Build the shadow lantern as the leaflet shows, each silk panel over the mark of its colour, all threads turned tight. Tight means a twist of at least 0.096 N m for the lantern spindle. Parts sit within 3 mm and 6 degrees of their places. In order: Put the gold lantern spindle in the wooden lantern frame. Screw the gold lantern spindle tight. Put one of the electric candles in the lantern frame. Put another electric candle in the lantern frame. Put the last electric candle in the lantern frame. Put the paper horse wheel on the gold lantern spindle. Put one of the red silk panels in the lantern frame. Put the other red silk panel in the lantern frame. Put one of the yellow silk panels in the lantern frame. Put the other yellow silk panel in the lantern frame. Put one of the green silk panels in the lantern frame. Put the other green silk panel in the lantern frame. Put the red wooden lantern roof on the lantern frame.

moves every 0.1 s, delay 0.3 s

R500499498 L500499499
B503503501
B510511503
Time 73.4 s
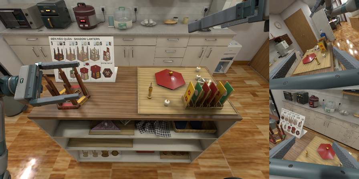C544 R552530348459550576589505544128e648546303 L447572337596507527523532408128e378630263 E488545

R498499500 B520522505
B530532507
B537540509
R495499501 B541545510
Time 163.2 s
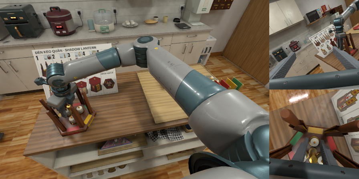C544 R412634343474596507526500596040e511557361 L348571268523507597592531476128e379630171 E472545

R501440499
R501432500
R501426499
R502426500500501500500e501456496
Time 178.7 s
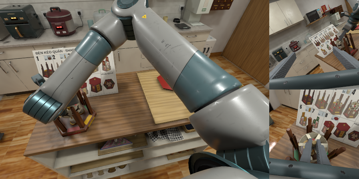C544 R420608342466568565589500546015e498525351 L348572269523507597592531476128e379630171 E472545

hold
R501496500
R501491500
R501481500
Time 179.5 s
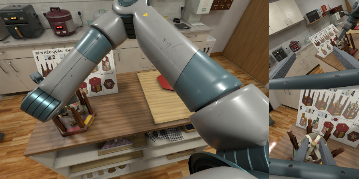C544 R420604342466568565589500546036e499522351 L348572269524507597592531476128e379630171 E472545

R501466500
R502476500
R502486500
hold
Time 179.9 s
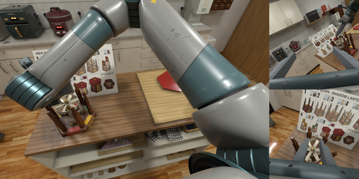C544 R420592342466568565589500546036e503514349 L348572269524507597592531476128e379630172 E472545

hold
hold
hold
B499503498
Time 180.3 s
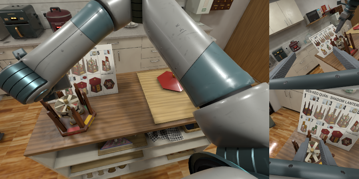C544 R420588342466568565589500546036e504512349 L348572269524507597592531476128e379630172 E472545

B495511493
B491522486
B486534478
B482545472
B479553467
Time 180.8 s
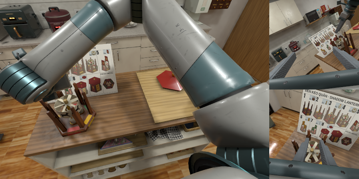C545 R420589342466568565589501546036e503512348 L347572268523507597592531475128e378630170 E472545

B477558464
B476561461
B476561461
B477558463
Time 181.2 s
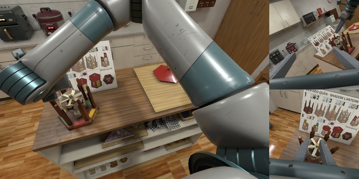C544 R420588342466568565589500546036e503512349 L347572268523507597592531476128e379630171 E472545

B479553467
B482545471
B486536477
B490524484
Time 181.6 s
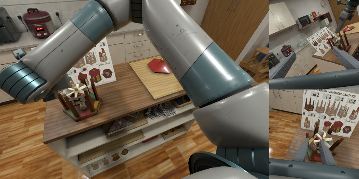C544 R420588343466568565589500546036e504512350 L348572269524507597592531476128e380630172 E472545

B495512492
hold
hold
hold
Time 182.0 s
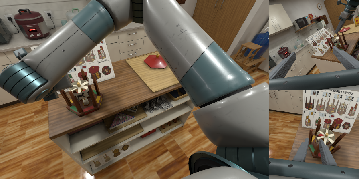C544 R421589343467568565589500546036e505512351 L348572269524507597592531475128e380630173 E472545

hold
hold
hold
hold
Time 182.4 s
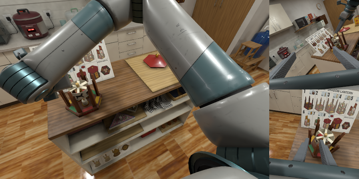C544 R420589342466568565589500546036e504512349 L348572269524507597592531475128e379630171 E472545

hold
R506494502500500500494
R511489506
R524486515
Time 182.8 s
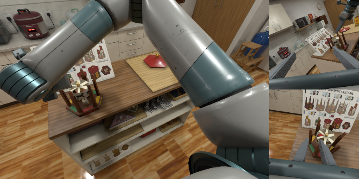C544 R420588342466568565589500546036e504512349 L348572269524507597592531476128e379630172 E472545

R538488524501500501500
R551492533e557496521
R559497539e567499522
R563500542e574502521
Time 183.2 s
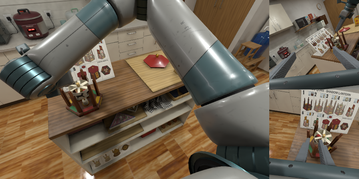C544 R426585346466568565589500546030e511510352 L348572269524507597592531476128e380630172 E472545

R565502542501500500500e578506519
R566503541e581509515
R567503541e584512511 L501499499
R567504541501500500500e587515506
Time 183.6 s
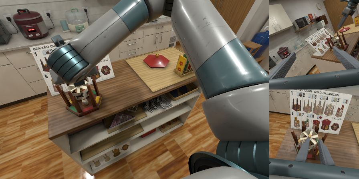C544 R443585359465567566589501546030e533510359 L348572269524507597592531475128e379630171 E472545

R567503541e588517500
R567504540e590519495
R568503540501500501500e589521488
R568503539e588522482
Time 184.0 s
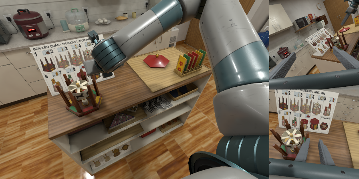C544 R464586372465566566589500546030e560514361 L347572268524507597592531475128e379630171 E472545

R568503539e586525477
R568504539501501500500e583528473
R568503539e580528468
R569504538e574530464
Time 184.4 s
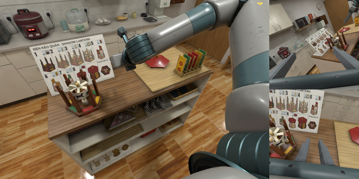C544 R484588384465566566589500547030e588521357 L347572268524507597592531475128e379630171 E472545

R569503537501500501500e569532460
R569503537e564532458
R569503537502500501500
R569503536
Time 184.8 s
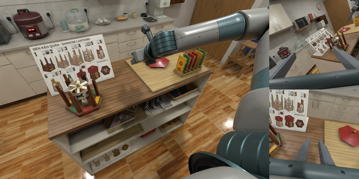C544 R505589397465565567589500546030e612530346 L347572268524507597592531475128e379630171 E472545

R570504535
R570503535
R570503535
R570503535501500500500
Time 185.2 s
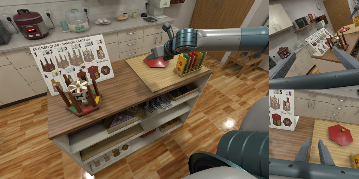C544 R526590409464564568589501547030e630541333 L347572269524507597592531475128e379630171 E472545

R570503534502500500500
R571503533
R571502533502501501500
R571502533
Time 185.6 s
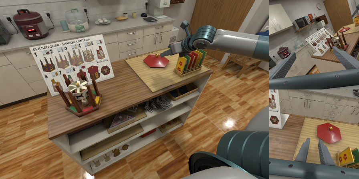C544 R548592420464564568588500547030e639550322 L347572269524507597592531475128e378630172 E472545

R571503532
R571503532
R571503531502500500500
R567505529
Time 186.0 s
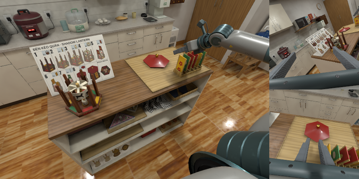C544 R569593431463563568588501547030e643555315 L347572269524507597592531475128e378630172 E472545

R561507526
R547510520
R533511514
R518509507
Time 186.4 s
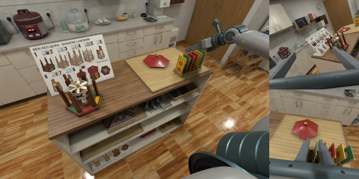C544 R590595440463562569588501547030e644555314 L347572269524507597592531475128e378630172 E472545

hold
hold
R501499499
hold
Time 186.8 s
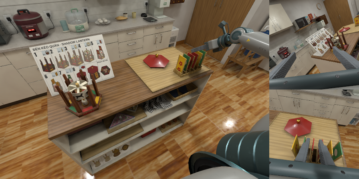C544 R599598444463562569588501547030e643555314 L347572269523507597592531475128e378630171 E472545

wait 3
R498498498
hold
R498498498
hold
hold
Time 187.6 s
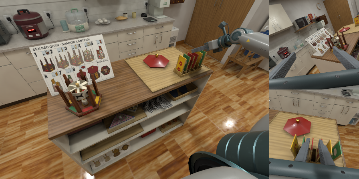C544 R599598444463562569588500547030e643555315 L347572269523507597592531475128e378630171 E472545

R499500499501500500490
R498504501
R495511505
R493519510
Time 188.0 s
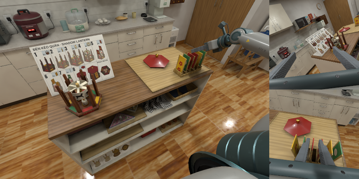C544 R598598444463562569588500547029e643555314 L347572269523507597592531475128e378630171 E472545

R491526514
R491526514
R492522512
R495514508
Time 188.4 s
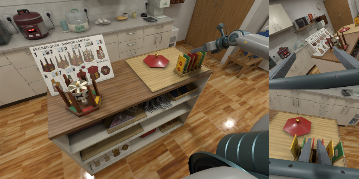C544 R597602446463562570588500547020e642554318 L347572269523507597592531476128e378630172 E472545

R498507503
hold
hold
hold
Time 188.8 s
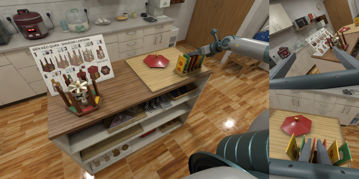C544 R595609450463561570588500547020e639553321 L347572269523507597592531475128e378630171 E472545

R500499499500500500480
hold
hold
hold
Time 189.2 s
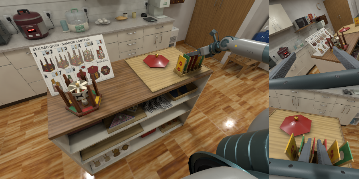C544 R595610450463561570588500547003e639553322 L347572269523507597592531475128e378630171 E472545

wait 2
R499491499
R499482499
R499469499
R500457498
R500444498
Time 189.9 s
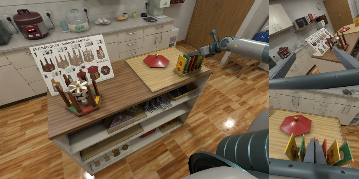C544 R594609450463561570588500547003e639553321 L347572269523507597592531475128e378630171 E472545

R500435498
R500428499
R497426498500498500500
R486429491500492500500
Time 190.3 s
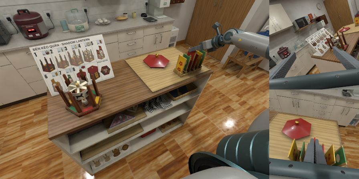C544 R594596450463561570588500547003e640552320 L347572269523507597592531476128e378630171 E472545

R471437483500485500500
R454452473500481500500
R442466466500479500500
R434480462500480500500
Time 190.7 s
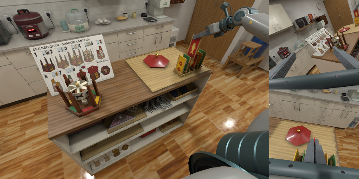C544 R592574449460562568586500550003e638548322 L347572269523507597592531476128e378630171 E472545

R431488460500480501500e498494502 Le500500500
R430494459500481501500
R430496458500481501500
R430498458500482500500
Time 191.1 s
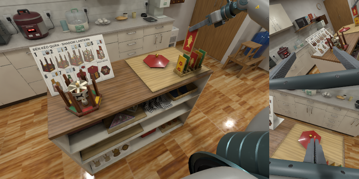C544 R575564439447562558574500567003e638547323 L347572269523507597592531476128e378630171 E472545

R431498458500482500500
R431498458500482500500
R431498458500482501500
R431498458499482501500e485487517
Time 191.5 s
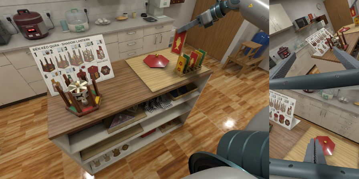C544 R553563427437561547560499580003e636545325 L347572269523507597592531476128e378630171 E472545

R431498458499482501500e483486519
R432498458500482500500e480484521
R432497458500482500500e478483522
R433498458500482500500e475484524
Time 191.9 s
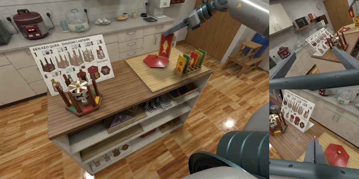C544 R532562414429561534543500590003e633542329 L347572269523507597592531476128e378630171 E472545

R432498458500482501500e471483526
R433498458500482501500e468483527
R433498458500482501500
R434498458500482500500
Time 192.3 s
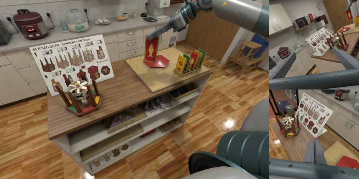C544 R511562402424562520525500597003e625537336 L347572269523507597592531476128e379630171 E472545

R434497457500482500500
R434498458500483500500e454486530
R434497458500483501500e451486529
R434498458500483501500e448487528
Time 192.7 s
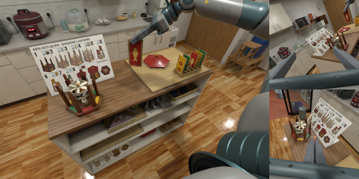C544 R490562389421562505506500600003e614532345 L347572269523507597592531476128e379630171 E472545

R434498458500482501500e443489528
R435498458500482501500e440492527
R435498458500482501500e437493525
R436498458500483501500
